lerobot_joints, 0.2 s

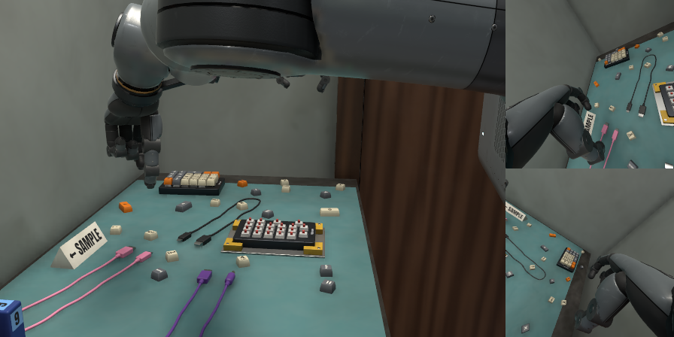R joints 47 140 -51 133 110 -37 22, 447 -438 231, 0 0 -100, 100 -3 0, 39, tips 17 6 121, 27 79 113, 6 44 75, -13 40 67. L joints 86 56 -82 107 76 -48 32, 606 2 144, 1 1 -100, -70 71 -1, 39, tips 17 -6 121, 27 -79 113, 6 -44 75, -13 -40 67. Torso joints 573. Camera 243 672 348, 26 -93 -26, -96 -27 0
{"right_j1.pos": 46.8, "right_j2.pos": 139.8, "right_j3.pos": -50.6, "right_j4.pos": 133.1, "right_j5.pos": 110.5, "right_j6.pos": -36.7, "right_j7.pos": 21.6, "right_grip.pos": 41, "right_thumb_x.pos": 17.1, "right_thumb_y.pos": 6.0, "right_thumb_z.pos": 120.7, "right_index_x.pos": 26.8, "right_index_y.pos": 79.0, "right_index_z.pos": 113.1, "right_middle_x.pos": 5.6, "right_middle_y.pos": 43.8, "right_middle_z.pos": 74.8, "right_ring_x.pos": -13.1, "right_ring_y.pos": 39.9, "right_ring_z.pos": 67.2, "left_j1.pos": 86.2, "left_j2.pos": 55.6, "left_j3.pos": -81.5, "left_j4.pos": 107.3, "left_j5.pos": 75.6, "left_j6.pos": -47.6, "left_j7.pos": 31.8, "left_grip.pos": 41, "left_thumb_x.pos": 17.2, "left_thumb_y.pos": -6.0, "left_thumb_z.pos": 120.7, "left_index_x.pos": 26.8, "left_index_y.pos": -79.2, "left_index_z.pos": 113.0, "left_middle_x.pos": 5.6, "left_middle_y.pos": -43.8, "left_middle_z.pos": 74.8, "left_ring_x.pos": -13.1, "left_ring_y.pos": -40.0, "left_ring_z.pos": 67.1, "t1.pos": 573.5}

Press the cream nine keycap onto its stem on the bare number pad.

{"right_j1.pos": 40.8, "right_j2.pos": 138.8, "right_j3.pos": -50.9, "right_j4.pos": 135.4, "right_j5.pos": 101.2, "right_j6.pos": -30.9, "right_j7.pos": 30.5, "right_grip.pos": 26, "right_thumb_x.pos": 17.1, "right_thumb_y.pos": 17.4, "right_thumb_z.pos": 107.4, "right_index_x.pos": 25.8, "right_index_y.pos": 70.0, "right_index_z.pos": 108.5, "right_middle_x.pos": 5.6, "right_middle_y.pos": 43.8, "right_middle_z.pos": 74.7, "right_ring_x.pos": -13.3, "right_ring_y.pos": 40.0, "right_ring_z.pos": 67.9, "left_j1.pos": 84.0, "left_j2.pos": 56.1, "left_j3.pos": -80.4, "left_j4.pos": 105.8, "left_j5.pos": 84.3, "left_j6.pos": -45.5, "left_j7.pos": 15.2, "left_grip.pos": 26, "left_thumb_x.pos": 17.2, "left_thumb_y.pos": -17.4, "left_thumb_z.pos": 107.4, "left_index_x.pos": 25.8, "left_index_y.pos": -70.1, "left_index_z.pos": 108.5, "left_middle_x.pos": 5.6, "left_middle_y.pos": -43.8, "left_middle_z.pos": 74.7, "left_ring_x.pos": -12.9, "left_ring_y.pos": -39.2, "left_ring_z.pos": 67.4, "t1.pos": 573.5}
